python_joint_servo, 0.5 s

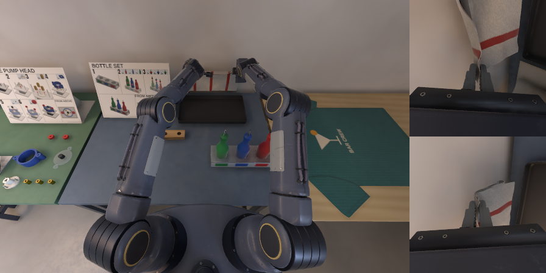R joints -3 67 2 38 -39 26 -69, 852 -186 200, 79 0 -61, -61 0 -79, 6. L joints -15 78 1 26 -64 40 -57, 853 86 201, 79 19 -58, -61 26 -75, 7. Torso joints 571. Base. Head 0 55. Camera 48 -1 734, 57 0 -82, 0 -100 0
right.servo_j([-0.048, 1.172, 0.030, 0.668, -0.687, 0.450, -1.203])
right.gripper.move(0.006)
left.servo_j([-0.262, 1.368, 0.011, 0.449, -1.108, 0.704, -0.999])
left.gripper.move(0.007)
torso.move(0.571)
base.move(0.000, 0.000, 0.000)
head.move(-0.001, 0.961)

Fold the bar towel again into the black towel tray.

right.servo_j([-0.056, 1.179, -0.082, 0.870, -0.716, 0.313, -1.069])
right.gripper.move(0.005)
left.servo_j([-0.274, 1.360, -0.101, 0.682, -1.165, 0.626, -0.766])
left.gripper.move(0.006)
head.move(0.001, 0.960)
